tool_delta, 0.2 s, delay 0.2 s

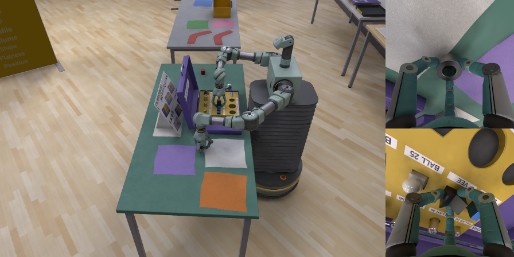R 148 1310 1775, 0 100 0, -8 0 -100, 31, tips 0 -20 146, 21 13 146, -21 13 146. L 8 1327 1333, 0 100 0, -33 0 -94, 46, tips 0 30 146, 28 -16 146, -27 -16 146. Base. Camera 1354, -2 66 75, 100 4 0

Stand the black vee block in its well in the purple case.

R501500501500500500507t500496500i504502500m497502500 L500500499500500500485t500483494i479514490m522512490 B500500500
